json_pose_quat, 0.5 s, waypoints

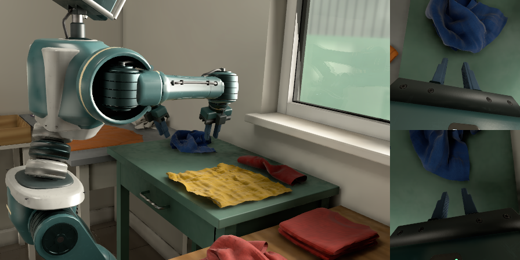R 562 95 905, 9 34 -94, 100 -3 9, 29. L 445 247 891, 42 1 -91, 1 -100 0, 32. Base. Camera -340 -1106 1291, 55 80 -24, 83 -56 4
{"right": {"position": [0.562, 0.095, 0.905], "rotation": [0.089, -0.701, -0.690, -0.155], "gripper": 0.029}, "left": {"position": [0.445, 0.247, 0.891], "rotation": [0.002, -0.977, -0.004, -0.215], "gripper": 0.032}, "base": [0.000, 0.000, 0.000]}

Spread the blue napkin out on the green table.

{"right": {"position": [0.584, 0.122, 0.877], "rotation": [0.126, -0.793, -0.567, -0.184]}}
